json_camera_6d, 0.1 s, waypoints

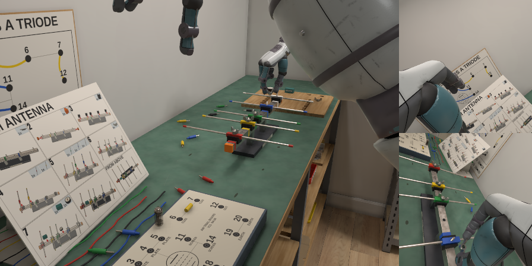R 262 -164 1332, -4 93 35, -90 12 -42, 15, tips 21 32 153, 23 81 155, 9 55 79. L -71 -180 581, -34 75 56, 72 59 -35, 119, tips 21 14 152, 30 -130 154, 6 -130 154. Base. Camera 498, 0 -93 -37
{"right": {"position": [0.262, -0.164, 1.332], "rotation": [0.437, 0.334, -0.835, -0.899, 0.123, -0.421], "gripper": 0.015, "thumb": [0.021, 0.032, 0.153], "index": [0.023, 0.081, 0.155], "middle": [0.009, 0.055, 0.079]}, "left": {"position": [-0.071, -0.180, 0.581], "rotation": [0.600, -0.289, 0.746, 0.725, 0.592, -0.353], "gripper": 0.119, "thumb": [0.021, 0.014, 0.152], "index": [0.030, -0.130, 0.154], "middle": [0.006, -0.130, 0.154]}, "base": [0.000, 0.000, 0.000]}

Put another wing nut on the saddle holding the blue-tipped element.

{"right": {"position": [0.254, -0.156, 1.318], "rotation": [0.506, 0.319, -0.801, -0.862, 0.146, -0.486], "gripper": 0.001, "thumb": [0.022, 0.045, 0.150], "index": [0.025, 0.070, 0.152], "middle": [0.009, 0.055, 0.079]}, "left": {"position": [-0.071, -0.180, 0.582], "rotation": [0.600, -0.292, 0.745, 0.725, 0.592, -0.352], "gripper": 0.119, "thumb": [0.021, 0.013, 0.152], "index": [0.030, -0.130, 0.154], "middle": [0.006, -0.130, 0.154]}, "base": [0.000, 0.000, 0.000]}
